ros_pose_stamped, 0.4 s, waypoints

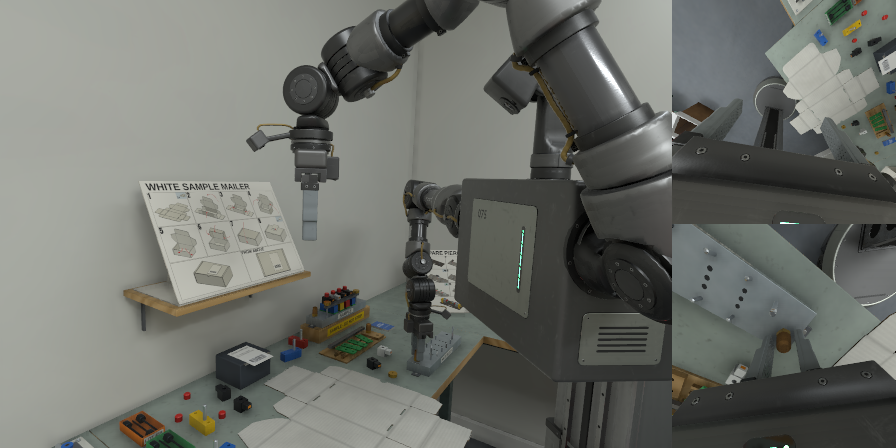R 98 -520 54, -1 0 -100, -12 99 0, 29. L 457 9 522, 0 0 -100, 0 -100 0, 110. Camera 467 640 605, -8 -99 -12, -100 8 3
right_pose: {position: {x: 0.0975, y: -0.5197, z: 0.0537}, orientation: {x: 0.061, y: -0.998, z: -0.001, w: 0.003}}
right_gripper: {position: 0.0294}
left_pose: {position: {x: 0.4573, y: 0.0090, z: 0.5220}, orientation: {x: -1.000, y: 0.000, z: 0.000, w: 0.000}}
left_gripper: {position: 0.1100}

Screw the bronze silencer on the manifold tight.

right_pose: {position: {x: 0.0979, y: -0.5199, z: 0.0543}, orientation: {x: 0.493, y: -0.870, z: -0.001, w: 0.003}}
left_pose: {position: {x: 0.4574, y: 0.0090, z: 0.5220}, orientation: {x: -1.000, y: -0.001, z: 0.000, w: 0.000}}
